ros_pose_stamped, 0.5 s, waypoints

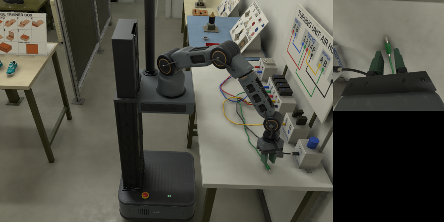R 492 -396 890, 6 -24 -97, -97 -23 0, 28. Base. Camera 38 -1249 1843, 0 77 -63, 100 2 3
pose: {position: {x: 0.4920, y: -0.3962, z: 0.8897}, orientation: {x: 0.779, y: -0.616, z: 0.097, w: 0.075}}
gripper: {position: 0.0275}
base: {forward: 0.0000, left: 0.0000, turn_left: 0.000}

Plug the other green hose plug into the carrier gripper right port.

pose: {position: {x: 0.4926, y: -0.3994, z: 0.8674}, orientation: {x: 0.779, y: -0.615, z: 0.095, w: 0.077}}
